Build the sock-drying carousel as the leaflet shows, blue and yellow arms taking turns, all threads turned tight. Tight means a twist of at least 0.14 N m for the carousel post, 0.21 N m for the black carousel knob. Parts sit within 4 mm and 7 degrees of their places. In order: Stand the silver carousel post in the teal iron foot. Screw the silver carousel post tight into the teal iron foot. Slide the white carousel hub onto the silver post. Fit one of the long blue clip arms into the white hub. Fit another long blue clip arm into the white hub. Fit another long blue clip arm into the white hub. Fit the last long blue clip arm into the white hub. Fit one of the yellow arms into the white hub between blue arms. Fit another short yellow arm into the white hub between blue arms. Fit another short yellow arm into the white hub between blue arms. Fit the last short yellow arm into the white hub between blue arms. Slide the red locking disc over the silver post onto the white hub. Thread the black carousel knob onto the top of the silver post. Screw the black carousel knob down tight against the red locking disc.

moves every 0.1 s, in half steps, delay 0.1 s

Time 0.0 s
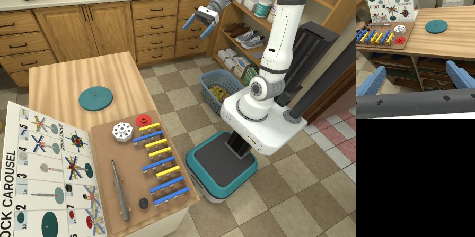C553 R522616468438550439435510575110e593538432

hold
B500500502
B500500506
B500500514
B500500524
R499500498 B500500534
B500499543
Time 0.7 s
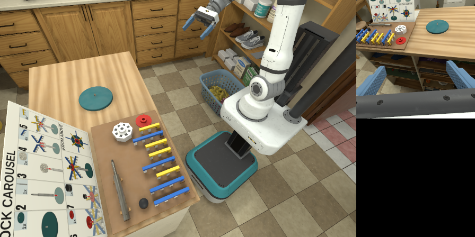C553 R521616466439550438433510574110e592538431

R499500498 B500499552
B499499561
B499499570
B500498578
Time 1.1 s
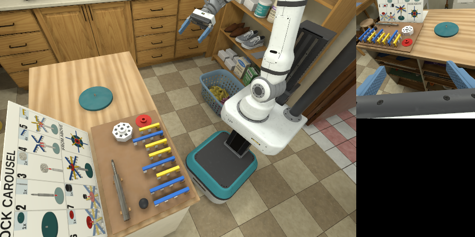C553 R517616457445550433427510568110e591538428

B500498586
R499500496 B500497593
B499495599
B500496605
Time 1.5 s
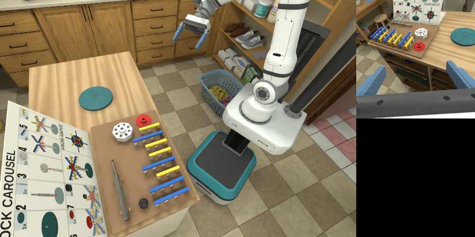C553 R512616439457551425417510555110e590538424

B500495610
B499492612
B500493616
R500500497500498500500 B501493622
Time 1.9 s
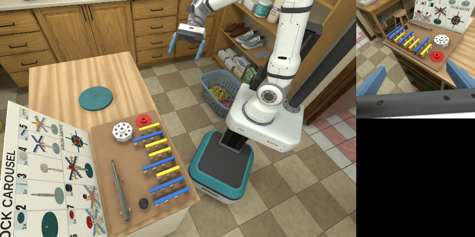C553 R510616417473550418407510536110e590538418

R503498490 B498488620
B498489616
B502493614
B499488612
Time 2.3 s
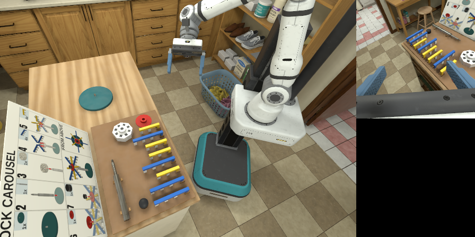C553 R514617389498550413401511509110e591538410

B498485607
R490504510 B501491601
B501488604
B498482596
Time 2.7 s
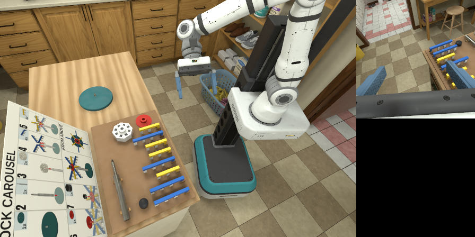C553 R528616360521550416402510481110e595538403

B501487590
B503487593
R509496496 B502482586
B503483584
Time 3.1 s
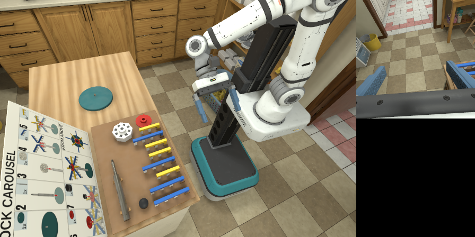C553 R545615341540551424409509459110e598538399

B505484586
B502480581
B502479574
B502481570
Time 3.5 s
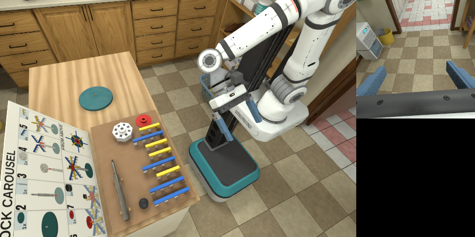C553 R559616330553551432418510443110e602538396

R512498499 B502479565
B500478559
R491502501 B500478554
B498478550
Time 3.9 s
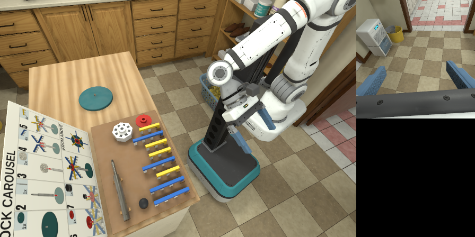C553 R570616323562550440426510433110e605538394

B496477538
R493502500500502500500 B496477526
R500500500 B496477517
B493477509
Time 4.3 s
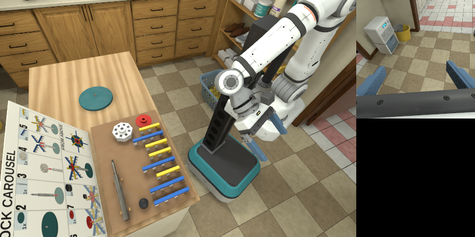C553 R579616319567550445432510427110e608538393

R496500501 B486476505
B478477499
B468478490
B461479484
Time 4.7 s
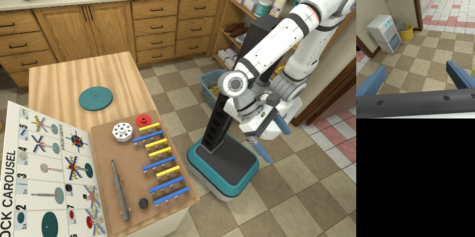C553 R581616319568551448435510425110e607538395

R497500502 B455479482
B450480482
B445481482
B442482482
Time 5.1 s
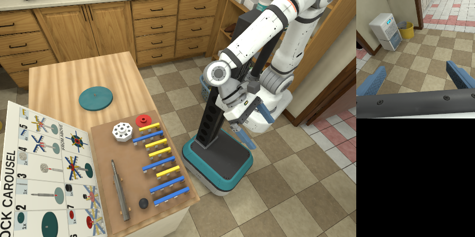C553 R570616330569551448435510424110e595538406

B441482482
R500500500 B442483482
B443484481
B446484481
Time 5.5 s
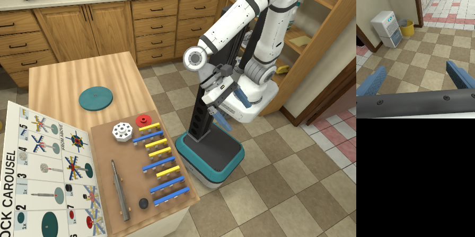C553 R555616345569551448435510424110e580538421

B451485481
B457485481
R503500498 B464485481
B472486481
